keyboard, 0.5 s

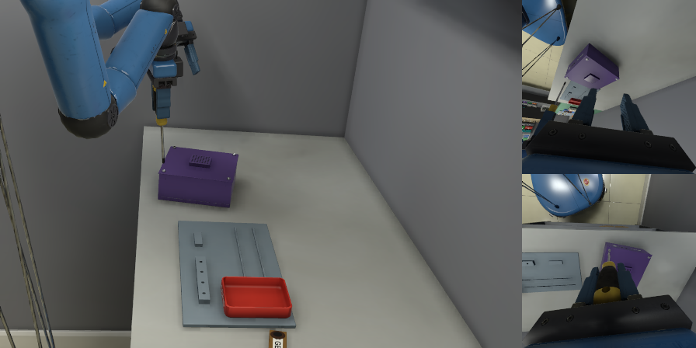R -166 502 1462, 5 99 13, -35 -11 93, 31. L -140 488 1740, 40 80 -44, 82 -9 57, 44. Base. Camera 735, 4 40 92, 99 -11 0

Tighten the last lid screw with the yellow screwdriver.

R> d4 s2 k3 q63 l8 x31
